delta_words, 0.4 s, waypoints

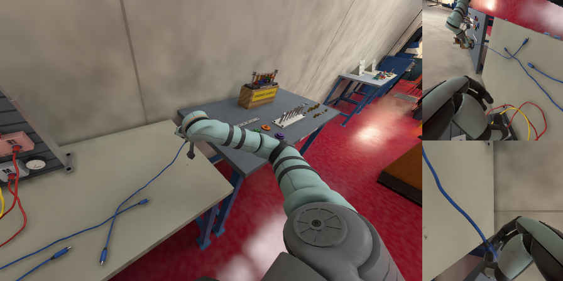R -54 375 458, 27 82 51, -88 0 48, 3, tips 14 27 90, 16 48 92, 5 38 54. L -482 296 -8, -42 82 38, -68 -1 -73, 13, tips 15 -22 91, 14 -57 92, 6 -37 62. Base. Head -38 31. Camera 532, 7 63 77, 99 -11 0

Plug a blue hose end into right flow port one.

R right 0 tipaway 0 close 3t500503499i501497498m500500500 L right 0 tipaway 0 close 1t500500500i500501500m500500499 B430448499
